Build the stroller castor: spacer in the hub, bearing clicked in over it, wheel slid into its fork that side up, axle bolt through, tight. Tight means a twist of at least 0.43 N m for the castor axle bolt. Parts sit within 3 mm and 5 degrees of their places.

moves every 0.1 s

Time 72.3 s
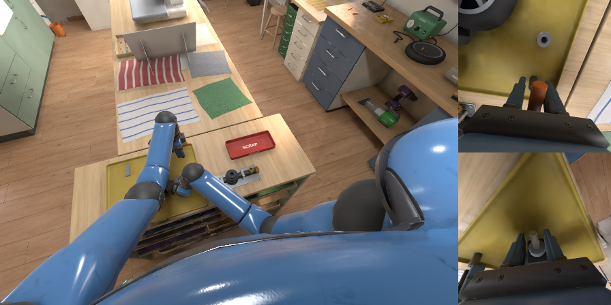C559 R447702322463593508478500402038e532650270 L440698368500600500470500595043e442627289

hold
hold
hold
hold
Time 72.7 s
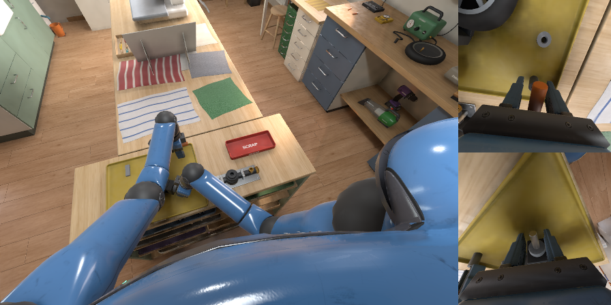C559 R447702322463593508478500402038e533650270 L440698368500600500470500595044e442627289

hold
R504490499 L501489500
R508478498 L500478500
R510467497 L500467499
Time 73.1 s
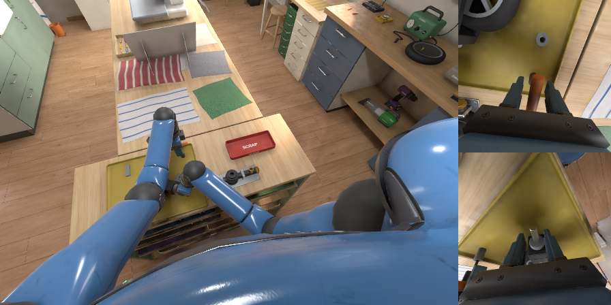C559 R449696322463593508478500402038e534650269 L440691368500600500470500595044e442628288

R510459497500500500540 L500460498500500500540
R506460498500500500540 L500461499500500500540
R501467499500500499540 L500467500499500500540
R499476500500500499540 L500477500499500500540
